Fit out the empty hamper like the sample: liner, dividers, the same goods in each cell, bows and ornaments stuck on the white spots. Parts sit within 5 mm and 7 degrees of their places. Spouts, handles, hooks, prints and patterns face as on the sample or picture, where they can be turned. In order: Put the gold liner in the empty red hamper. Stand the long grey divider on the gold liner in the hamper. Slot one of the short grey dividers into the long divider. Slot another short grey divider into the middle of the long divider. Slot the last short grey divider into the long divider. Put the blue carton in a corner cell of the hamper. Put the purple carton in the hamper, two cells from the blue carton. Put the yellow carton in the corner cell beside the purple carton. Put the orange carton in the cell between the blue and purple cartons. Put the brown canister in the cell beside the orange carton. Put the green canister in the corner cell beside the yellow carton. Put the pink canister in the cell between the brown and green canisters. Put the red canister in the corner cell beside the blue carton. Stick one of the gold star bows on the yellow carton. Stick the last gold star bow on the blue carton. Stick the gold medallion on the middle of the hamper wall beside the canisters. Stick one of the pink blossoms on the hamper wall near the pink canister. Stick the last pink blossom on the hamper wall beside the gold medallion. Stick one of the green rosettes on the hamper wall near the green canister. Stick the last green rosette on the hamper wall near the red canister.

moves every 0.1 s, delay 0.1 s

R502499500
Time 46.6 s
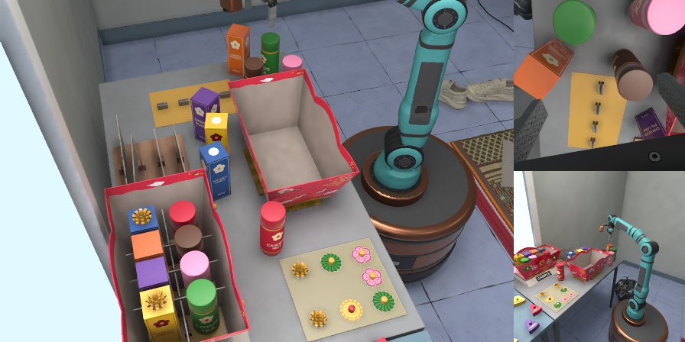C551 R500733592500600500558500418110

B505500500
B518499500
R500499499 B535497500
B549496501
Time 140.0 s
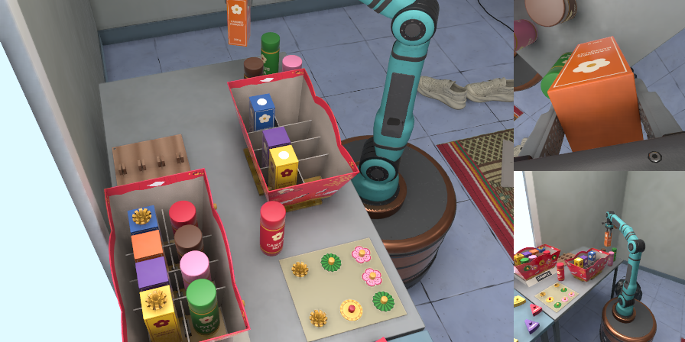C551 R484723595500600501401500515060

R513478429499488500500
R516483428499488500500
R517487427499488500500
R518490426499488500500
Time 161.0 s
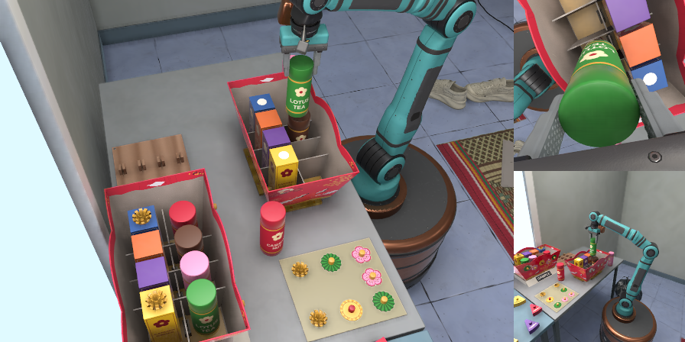C551 R527719504500600501401500485062

R530506433499488500500
R528507439499492500500
R522508453
R515509468500498499500
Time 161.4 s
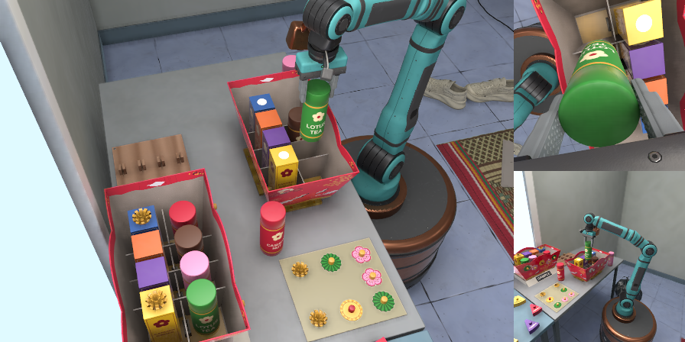C551 R535722484499600501403499474062

R509507484
hold
hold
hold
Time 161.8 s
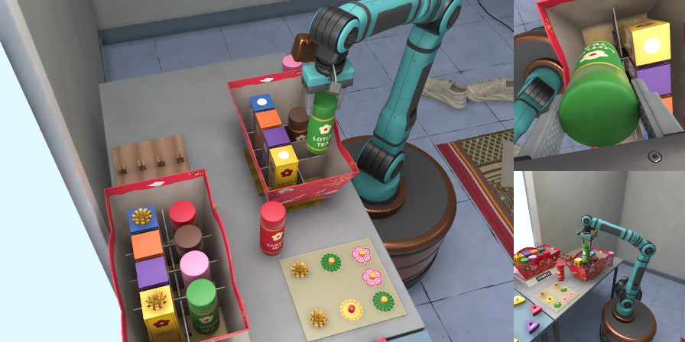C551 R537724480500600501404500473062

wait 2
R500505500
R500513500
R500528500
R501542501499500500500
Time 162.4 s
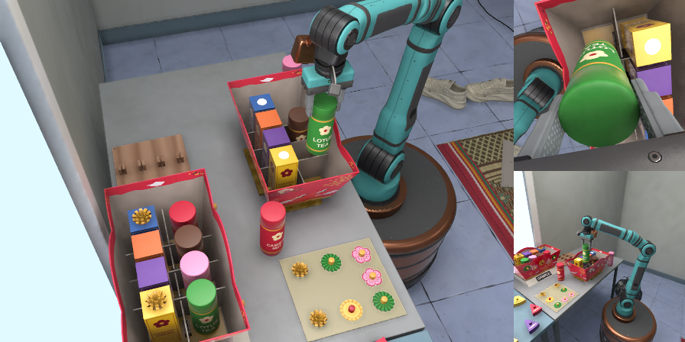C551 R537726480500600501404500474062

R501553501
R501559501
R500561501
R500561502
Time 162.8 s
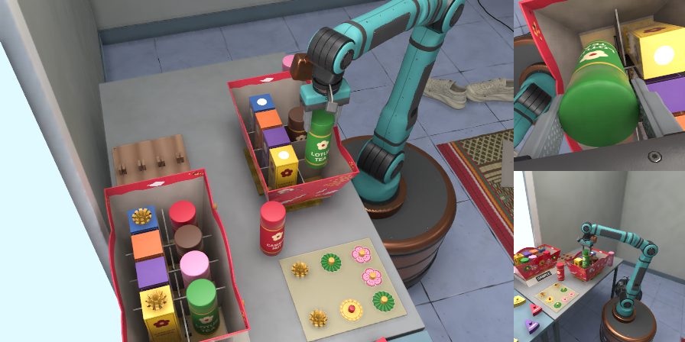C551 R537743480500600500404500474062

R500559503
R501556504
R501546503
R501534503
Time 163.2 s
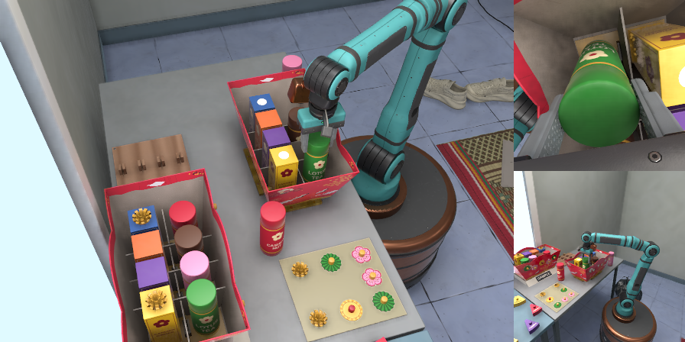C551 R537762480500600500404500474062

R501520502
R501511501500500500511
hold
hold
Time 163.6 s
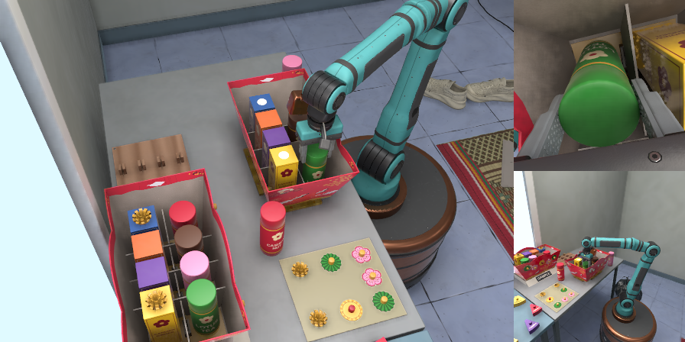C551 R537769481500600500404500474073

hold
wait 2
R500490501
R500480501
R500464503
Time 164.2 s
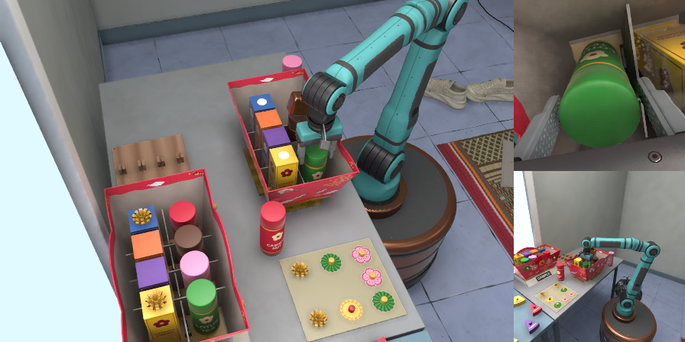C551 R537769480500600500404500474073

R499453508
R496451523
R493457541500501501500
R490469559500503500500
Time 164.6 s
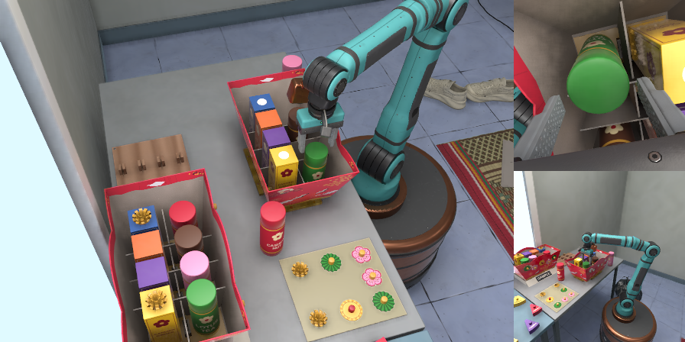C551 R536755484500600500404500473073

R488480570500505500505
R487490574501506500500
R487495577501507500500
R488499577501507501500
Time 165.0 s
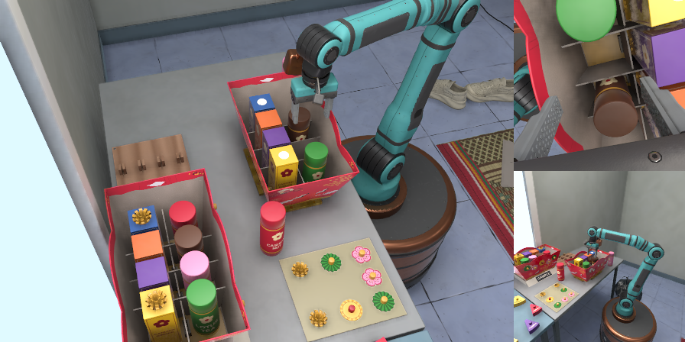C551 R532749504500600499402500478078

R489500578501508501500
R490502579501507501500
R491502579501508500500
R493503579501507500500
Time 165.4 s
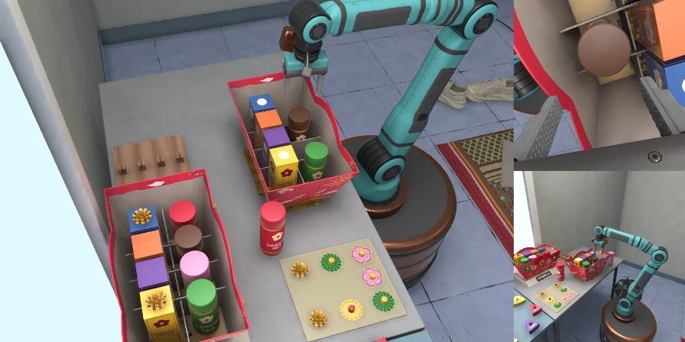C551 R528749528500600499401500486078

R494503579501508500500
R495504579501507501500
R496505579501507501500
R496509577502506500500
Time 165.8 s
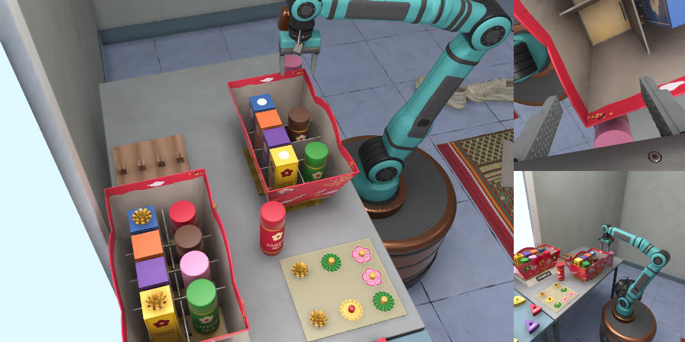C551 R526750553500600499400500494078

R497512571502505500500
R498517554
R500518535501502500500
R501515518
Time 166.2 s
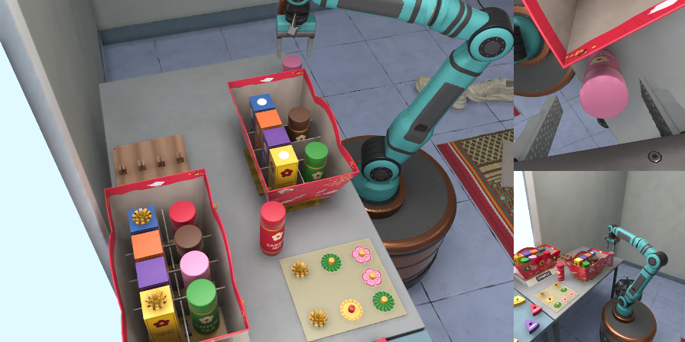C551 R525754573500600499400500499078

hold
hold
hold
hold
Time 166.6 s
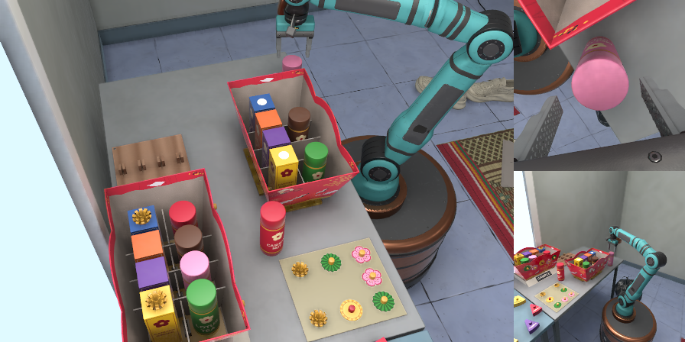C551 R526757576500600500400500499078

R500505501
R500513501
R501525500
R501534500
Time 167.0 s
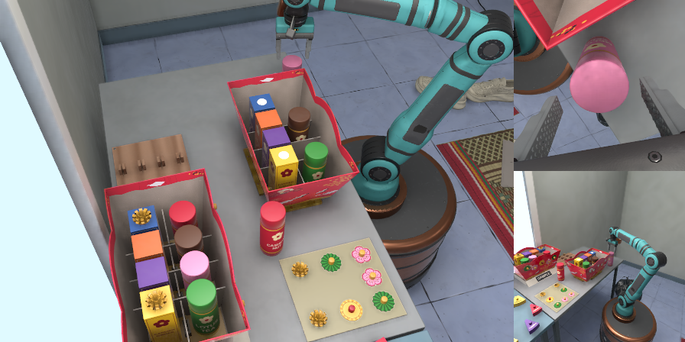C551 R525760576500600500400500499078

R502534500
R501528501
R501517501
hold
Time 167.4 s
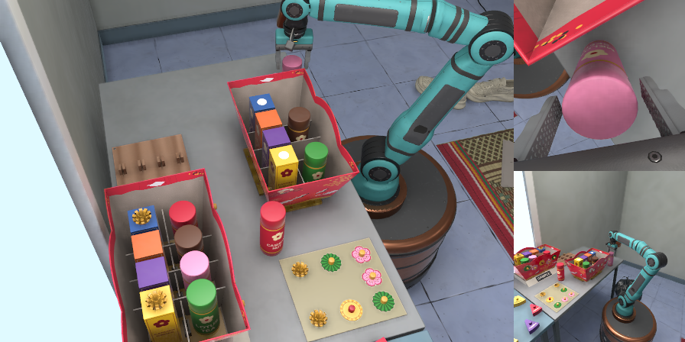C551 R526770576500600500400500499078

hold
R500500500500500500460
R500499500500500500460
R500499500500500500460
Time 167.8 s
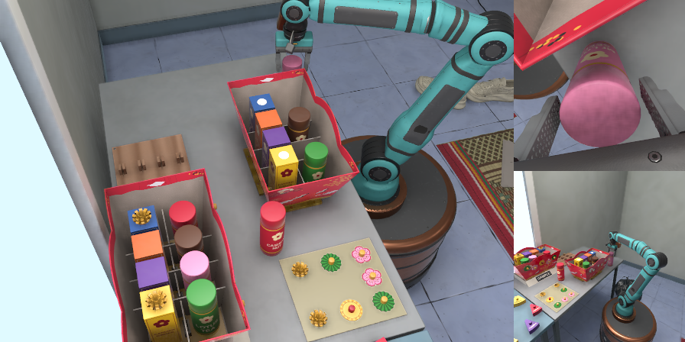C551 R525771576500600500400500499062

R501499501500500500490
R501499501500500501490
R501499501500500501490
hold
hold
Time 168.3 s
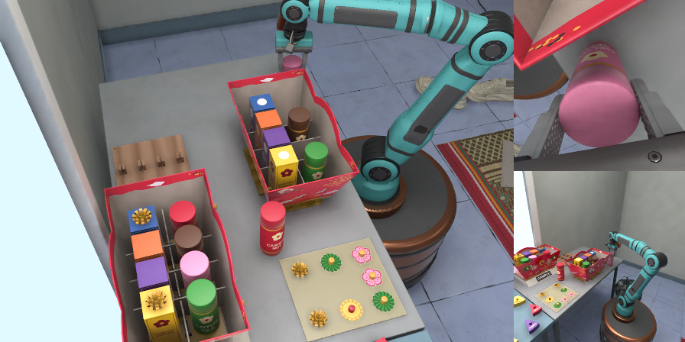C551 R526771576500600500400500499062

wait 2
R501491500
R501481500
R501462500
R500446501
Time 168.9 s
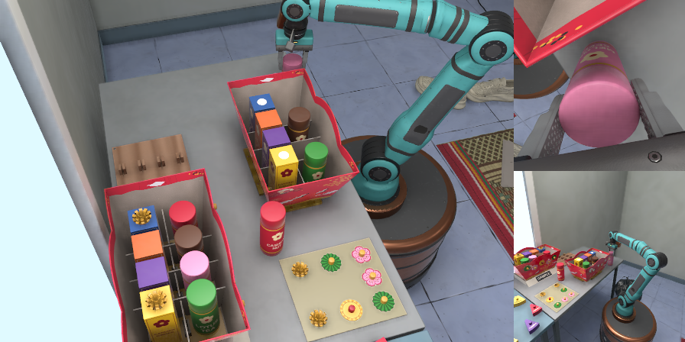C551 R526766576500600500400500499062

R497433501
R493428502
R486427502
R478429502500499500500
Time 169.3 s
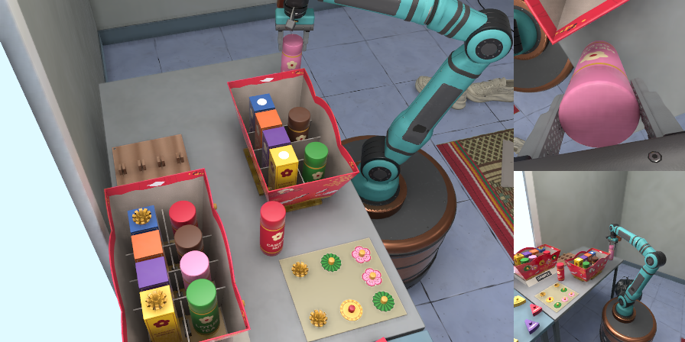C551 R524745576499600500400499499062

R470433497500497499500
R466438489500496499500
R471447473499495500500
R479456456499494500500
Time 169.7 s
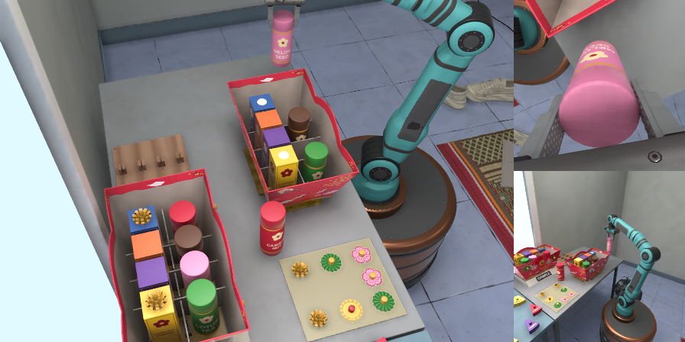C551 R514725574500600500400500496062

R492467442499494500500
R503476433500494500500
R512485429499494500500
R518490427499494501500
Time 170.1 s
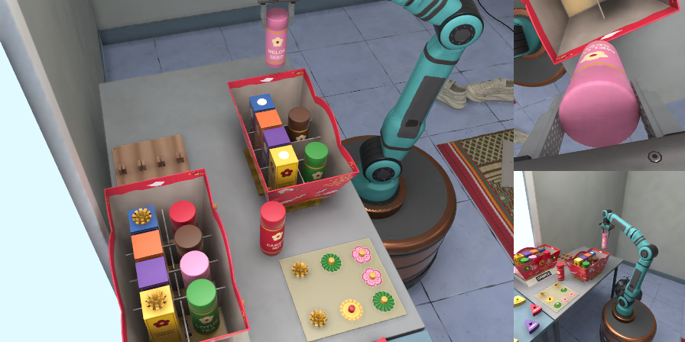C551 R512717555500600501401500489062

R523494428499493500500
R525497428499493500500
R527499429499493500500
R527501429499494500500
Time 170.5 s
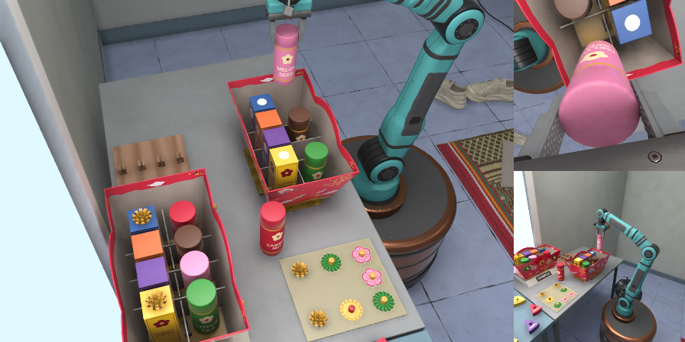C551 R519715532500600501402500482062

R529504429499494500500
R529507430499494500500
R529511433499495500500
R527515439499496499500
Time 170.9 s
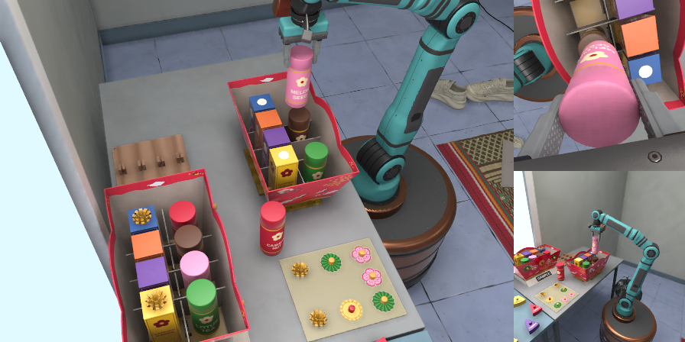C551 R527717510499600500403500476062

R521518454499497499500
R514519471
R507514486
R504508495
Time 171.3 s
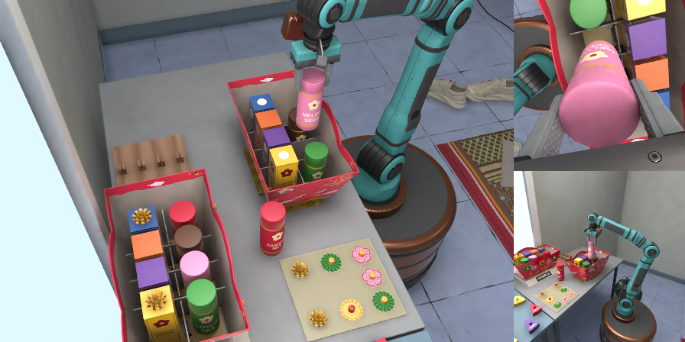C551 R532723498500600500404500473062

hold
hold
hold
hold
R500505501
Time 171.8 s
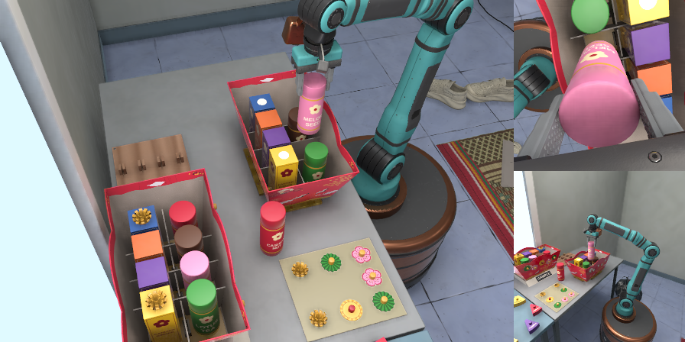C551 R532724497500600500404500473062

R500514501
R500529501
R501542501
R501553501
